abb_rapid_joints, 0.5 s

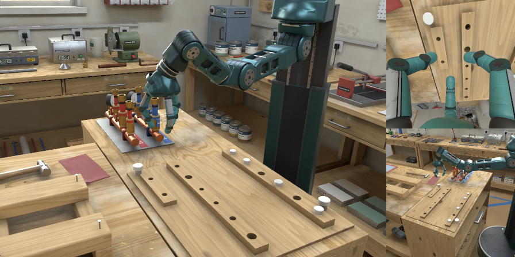R joints 14 74 50 -31 -97 -138, 664 -197 199, -1 2 -100, -39 92 2, 53, tips 0 -35 152, 30 17 152, -30 18 153. Torso joints 599. Base. Camera 1510 380 594, -81 -46 -37, -50 87 3
MoveAbsJ [13.6,74.3,49.5,-30.6,-97.2,-138.0], vmax, fine, tool0;
g_MoveTo 53.4;
Set_thumb [0.0,-35.3,152.0];
Set_index [30.0,17.3,152.4];
Set_middle [-30.3,17.5,152.7];
Set_torso [598.7];
Set_base [0.0,0.0,0.0];

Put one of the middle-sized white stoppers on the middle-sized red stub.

MoveAbsJ [1.7,71.1,53.8,-30.4,-97.5,-138.6], vmax, fine, tool0;
g_MoveTo 53.0;
Set_thumb [0.0,-35.4,152.0];
Set_index [30.3,17.4,152.8];
Set_middle [-30.4,17.1,152.7];
